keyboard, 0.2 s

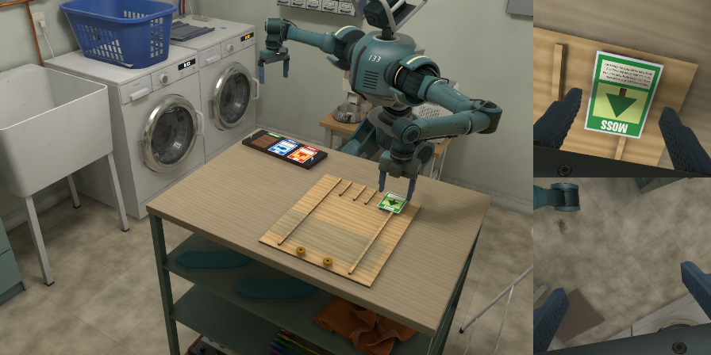R 35 716 1905, 1 100 0, -81 1 -58, 110. L 397 821 1220, 1 100 0, 84 -1 -54, 76. Base. Camera 875, 0 53 85, 100 -1 0

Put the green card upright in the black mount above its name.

L> f10 w1
